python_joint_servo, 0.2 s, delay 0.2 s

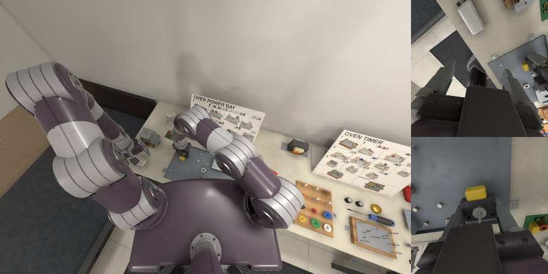R joints -45 71 10 76 -2 22 -114, 397 128 48, 0 0 -100, 34 94 0, 60. L joints 31 21 28 123 2 7 -6, 309 332 206, 0 0 -100, 47 -88 0, 94. Torso joints 907. Base. Camera 33 3 908, 48 0 -87, -1 -100 0
right.servo_j([-0.778, 1.242, 0.172, 1.331, -0.030, 0.384, -1.994])
right.gripper.move(0.060)
left.servo_j([0.547, 0.364, 0.496, 2.149, 0.038, 0.119, -0.098])
left.gripper.move(0.094)
torso.move(0.907)
base.move(0.000, 0.000, 0.000)

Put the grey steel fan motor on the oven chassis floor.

right.servo_j([-0.767, 1.244, 0.170, 1.327, -0.027, 0.387, -2.008])
right.gripper.move(0.050)
left.servo_j([0.547, 0.364, 0.496, 2.149, 0.035, 0.118, -0.096])
